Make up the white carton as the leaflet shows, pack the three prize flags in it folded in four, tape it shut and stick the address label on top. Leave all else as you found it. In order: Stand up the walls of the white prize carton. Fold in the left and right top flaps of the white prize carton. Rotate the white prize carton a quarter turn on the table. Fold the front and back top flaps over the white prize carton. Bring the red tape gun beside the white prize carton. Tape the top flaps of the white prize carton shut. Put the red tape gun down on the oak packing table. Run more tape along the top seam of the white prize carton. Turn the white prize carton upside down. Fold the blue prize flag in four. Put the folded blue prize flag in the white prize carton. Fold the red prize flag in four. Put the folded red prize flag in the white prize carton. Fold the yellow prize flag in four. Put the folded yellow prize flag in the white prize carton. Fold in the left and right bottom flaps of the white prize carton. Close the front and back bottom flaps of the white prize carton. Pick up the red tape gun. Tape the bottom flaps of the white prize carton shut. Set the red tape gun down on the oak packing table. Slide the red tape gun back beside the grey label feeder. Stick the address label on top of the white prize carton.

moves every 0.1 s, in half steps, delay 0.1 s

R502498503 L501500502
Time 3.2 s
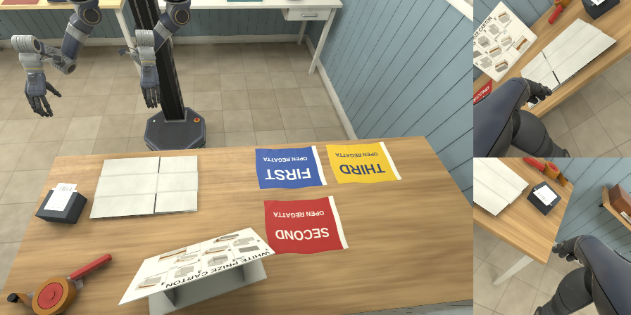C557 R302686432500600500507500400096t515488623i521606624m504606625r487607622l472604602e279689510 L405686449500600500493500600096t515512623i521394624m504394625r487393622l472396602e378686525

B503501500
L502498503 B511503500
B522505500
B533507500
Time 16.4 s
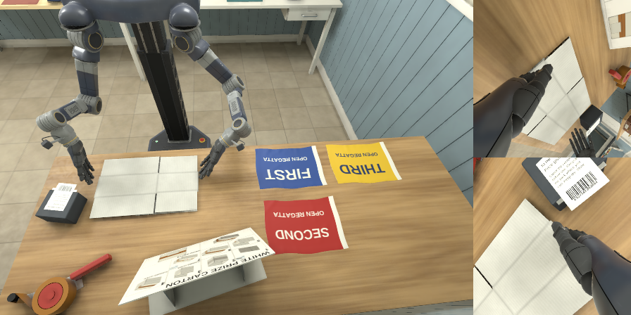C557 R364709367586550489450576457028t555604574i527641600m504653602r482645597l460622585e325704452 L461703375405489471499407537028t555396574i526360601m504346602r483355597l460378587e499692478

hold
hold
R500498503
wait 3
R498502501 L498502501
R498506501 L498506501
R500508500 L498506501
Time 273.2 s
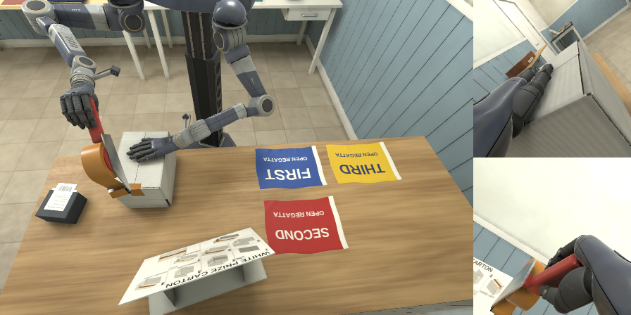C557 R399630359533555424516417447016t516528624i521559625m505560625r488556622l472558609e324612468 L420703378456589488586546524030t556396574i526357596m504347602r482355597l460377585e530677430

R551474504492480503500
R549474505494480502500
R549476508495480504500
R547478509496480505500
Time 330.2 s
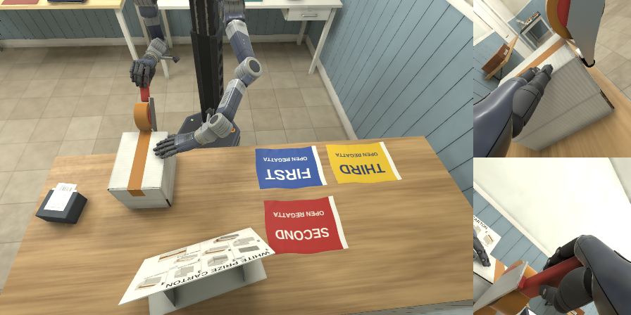C557 R407660437486554417505417445017t516529624i523560625m505561625r489554621l472558609e392695557 L448698381475597496596525510030t555396575i527357597m505347602r482355597l460376584e514651453

R500470480510500500500
R500472480510500500500
R500474480508500501500
R499482486504500502500i492480490r501497499
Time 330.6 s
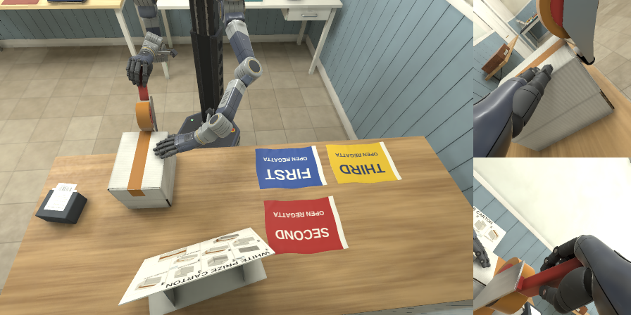C557 R407655433486561422506422437017t516528624i528557625m505561625r488555621l472558609e393696546 L448698381475597496596525510030t555396575i527357597m504347602r482355597l460376584e514651453

R500492493500500500500
R499498496
R501500494t504539483i491480490r500499500
R501502492 Lm503516515
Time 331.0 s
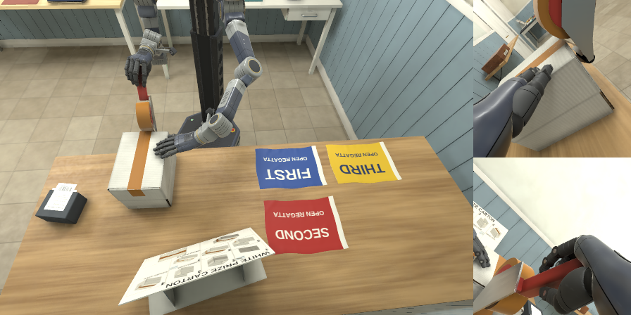C557 R407654432486563424506424435017t515527624i529556624m505561625r489555621l472558609e393695540 L448698381475597496596525510029t555396575i527357597m504347602r482355597l460376584e514651453

R498502491
R497502492t507539482i501482492
R498502494t507539483i503483494r500501500
R498504494
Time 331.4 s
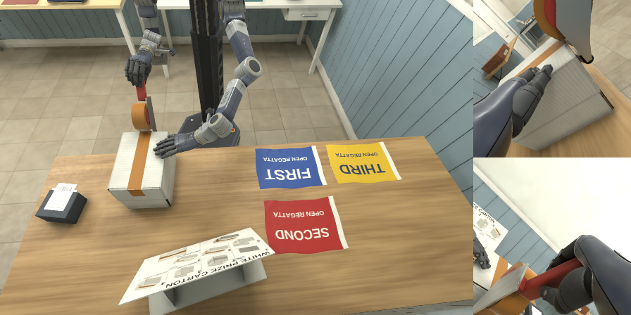C557 R408654430486563424506424435017t514528624i519559625m505560625r488554621l472558609e393695539 L448698381475597496596525510030t555396575i527357597m504346602r482355597l460376584e514651453

Ri500481492r500499500 Lm504517515
hold
hold
hold
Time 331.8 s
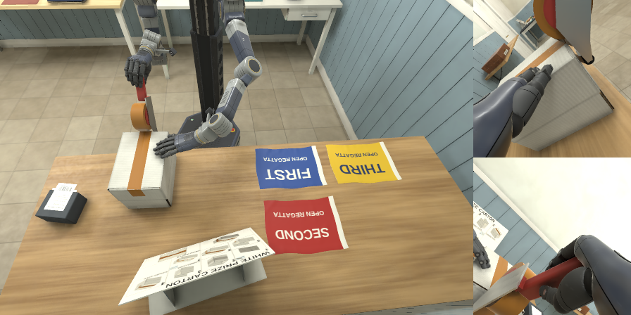C557 R408654430486564424506424435017t516528624i518560625m505560625r488556622l472558609e393695539 L448698381475597496596525511029t555396575i527357597m504347602r482355597l460376584e514651453

R497500510492500499500
R495494526487500500500
R494484532484500499500
R497480532484500499500t503537483i502479491m500493496r501500500
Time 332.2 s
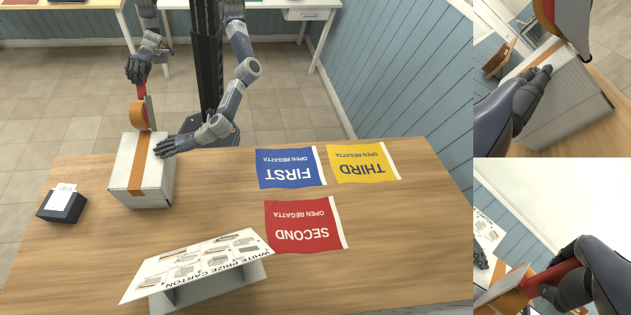C557 R407653433486560422506421438016t517530624i518561626m505560625r488555621l472558609e393696543 L448698380475597496596525510030t555396575i527357597m505347602r482355597l460376584e514651453

R499480528483500498500
R498480524482500499500
R497480522483500501500t501537483i498477490r500498499
R499482521484500499500
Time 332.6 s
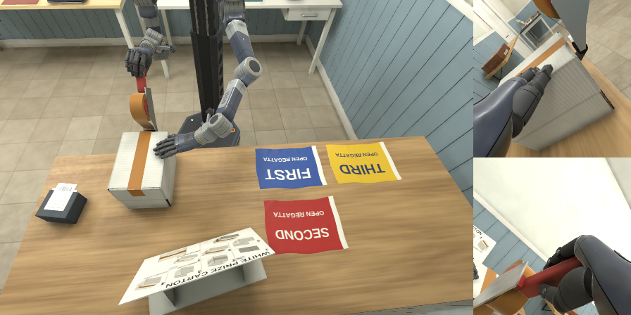C557 R407648439486550415506414449017t517529624i525560626m504561625r489556622l472558609e392696553 L448698381475597496596525511030t555396575i527357597m505347602r482355597l460376584e514651453

R500488510
R499492496i492479489m500491496
R497496490
R499498488t505539482i493481490r500499500
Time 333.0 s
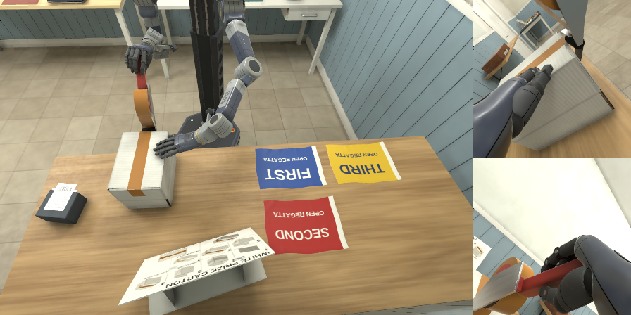C557 R407647440487548413506413451017t514528624i523557625m504561625r489555621l472558609e392696554 L448698381475597496596525511030t555396575i527357597m505347602r482355597l460376584e514651453

R500498490t507539482i498481492 Lm502516515
R501496492496500498500i496481491m501493497
Ri493480490
Ri499480491r500498499
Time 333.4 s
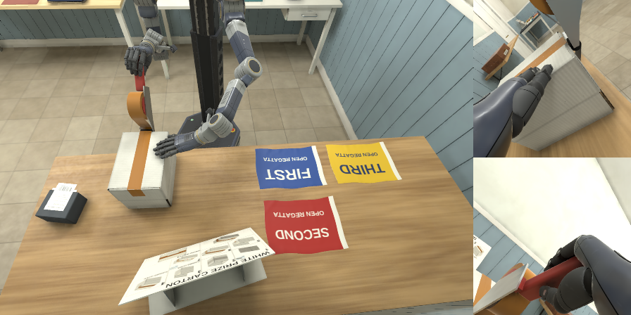C557 R407647437487548414505413451017t515528624i520559625m505560624r488555621l472558609e392696551 L448698381475597496596525511030t555396575i527357597m504346602r482355597l460376584e514651453

hold
hold
hold
R498496497
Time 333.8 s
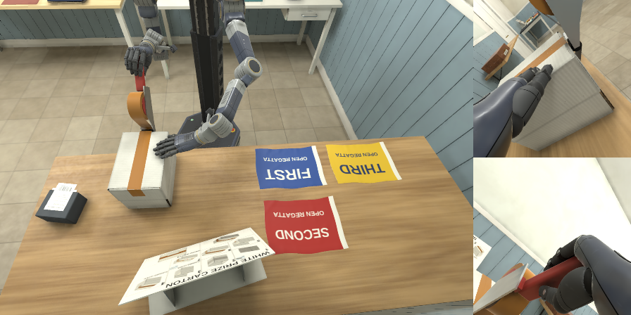C557 R407647437487549414505413451017t516528624i521559626m505560624r488555621l472558609e393696551 L448698381475597496596525511030t555396575i527357597m504346602r482355597l460376584e514651453

R496494495 Lm503517515
R496492495
R496492495
R495492494
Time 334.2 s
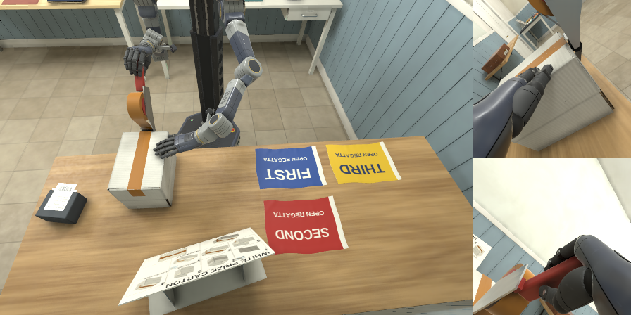C557 R407646437487549414505414450017t516528624i521559625m505560624r488556621l472558609e393696549 L448698381475597496596525511030t555396575i527357597m504347602r482355597l460376584e514651453

R495492494m499495498
hold
R498494497
hold
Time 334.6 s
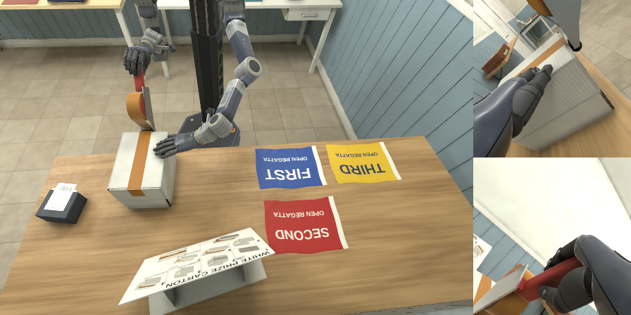C557 R407646436487550414505414449017t516527624i521559625m504560624r488556621l472558609e393696548 L448698381475597496596525511029t555396575i527357597m504347602r482355597l460376584e514651453

hold
hold
R499496506488498504500
R503498513489498508500
R500498507492498506500
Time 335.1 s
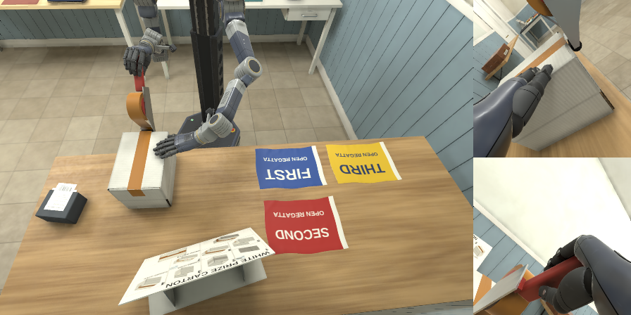C557 R407646437487548413508413451017t516528624i521559626m504560624r488556621l472558609e393696550 L448698381475597496596525511030t555396575i527357597m505347602r482355597l460376584e514651453

R500496493498498504500
R499498486504500502500
R499498483506500501500
R499498483506500501500
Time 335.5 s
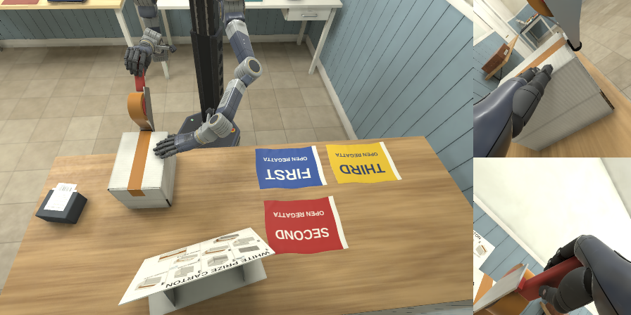C557 R408646436487550415511415448017t516528624i521559626m504560625r488556621l472558609e393696547 L448698381475597496596525511030t555396575i527357597m504347602r482355597l460376584e514651453

R499500483506500501500 Lm502516515
R501504484504500499500
R500510487504500499500
R499522486504500499500
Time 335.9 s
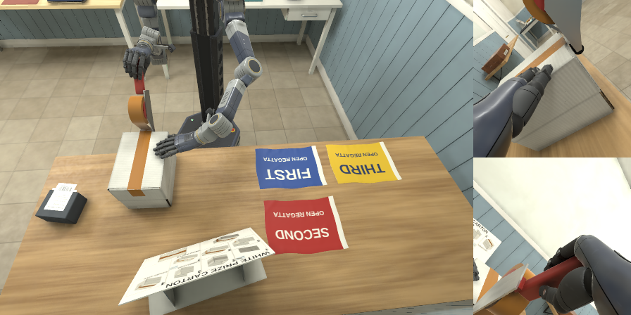C557 R408646432487556418511419442017t516528624i521559626m504560625r488556621l472558609e393695539 L448698381475597496596525510030t555396575i527357597m504347602r482355597l460376584e514651453

R499532483504502499500
R499532483t504538482m501493497r500498500 Lm504516515
R498530481503500500500t504536484m501492496r500496499 Lm505516515
Lm506515514
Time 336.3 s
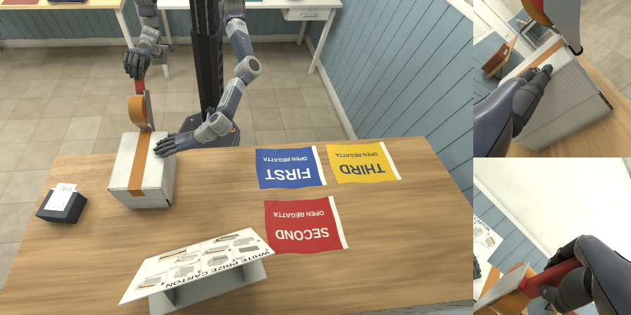C557 R408647433486558420511420441016t515529623i521560626m504561625r488556621l472558609e393695538 L448698382476597496596525511029t555396575i527357597m502347603r482355597l460376584e513651453

Lm507515514
hold
Lm507515514
R498528481 Lm507515514
R499520488 Lm508515514
R499508498500500500500
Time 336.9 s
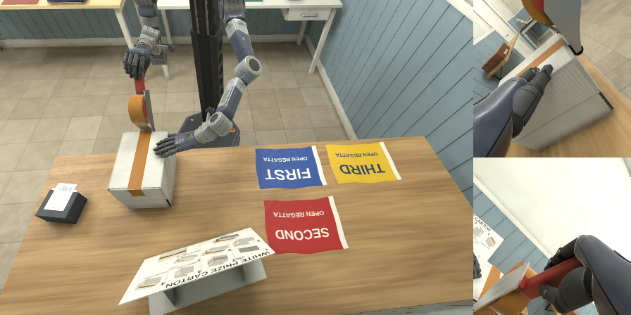C557 R408647432486558420511420441016t515529623i521560626m505561624r488555621l472558609e393695538 L448698381476597496596525511029t555396575i527357597m503347602r482355597l460376584e513651453

R498498504496500501500 Lm507515514
R497490512494500499500 L501516504503504490500m506515514
R492490526490500500500 Lm504515514
R488494537486500498500
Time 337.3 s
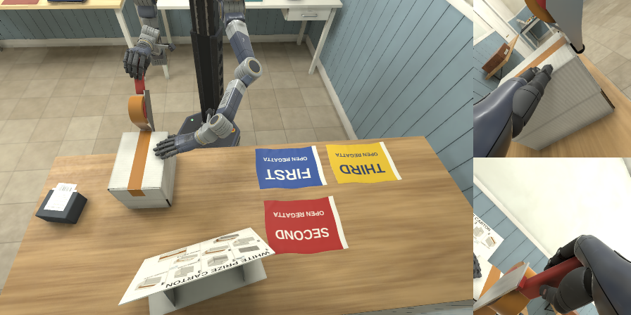C557 R408647433486558420511420441017t516529624i521560626m505561624r488554621l472558609e393695539 L448698380475597497596525511030t555396575i527356596m507346601r482355597l460376584e514651453

R486500541486500498500 Lm502515514
R486500538484500499500
R485502534484500499500 Lm502515513
R486502531487500500500
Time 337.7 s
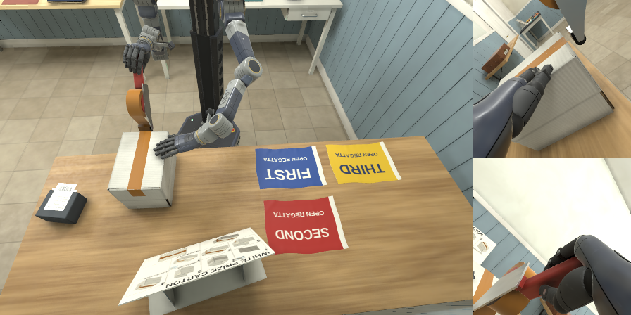C557 R405646441486550415511415448017t516529624i521560626m505561624r488554621l472558609e393696553 L448698380475597497596525511030t555396575i527357597m506346602r482355597l460376584e514651453

R490500520492500499500 Lm502516514
hold
hold
Lm503516515
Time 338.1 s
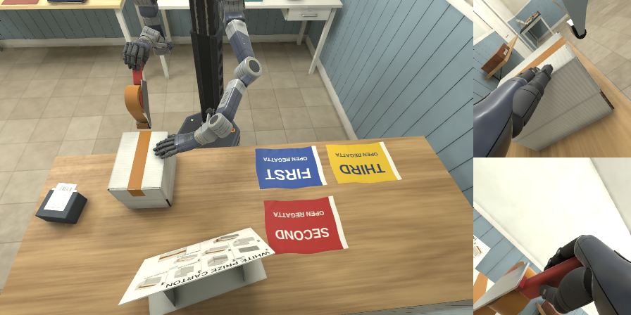C557 R403646445487546412511413453017t516529624i521560626m505561624r488554621l472558609e393694562 L448698381475597497596525511030t555396575i527357597m505347601r482355597l460376584e514651453

hold
hold
R500500503
Lm502516515
hold
